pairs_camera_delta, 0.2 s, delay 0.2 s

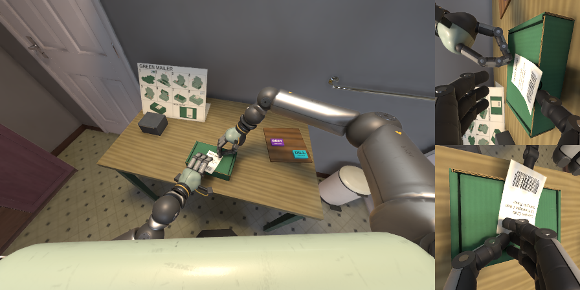R 22 34 685, -51 64 57, -85 -45 -25, 0, tips 0 -6 143, 23 2 146, 0 8 148, -23 4 146. L -55 82 610, 40 -46 79, -16 82 55, 66, tips 0 50 143, 23 -34 147, 0 -34 147, -23 -34 147. Base. Camera 1460, 0 -59 -80

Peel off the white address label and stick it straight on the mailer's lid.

R: position x=-4 y=+20 z=-28 rotation rx=-0.1 ry=-0.3 rz=-0.4 thumb thumb_x=+0 thumb_y=+0 thumb_z=+0 index index_x=+0 index_y=+1 index_z=+0 middle middle_x=+0 middle_y=-3 middle_z=-1 ring ring_x=+0 ring_y=-1 ring_z=+0 | L: position x=-57 y=-16 z=+7 rotation rx=-0.3 ry=+4.6 rz=+6.2 grip=+8 thumb thumb_x=+0 thumb_y=+2 thumb_z=-1 index index_x=+0 index_y=-4 index_z=+0 middle middle_x=+0 middle_y=-4 middle_z=+0 ring ring_x=+0 ring_y=-3 ring_z=+0 | base forward=+0 left=+0 turn_left=+0.0
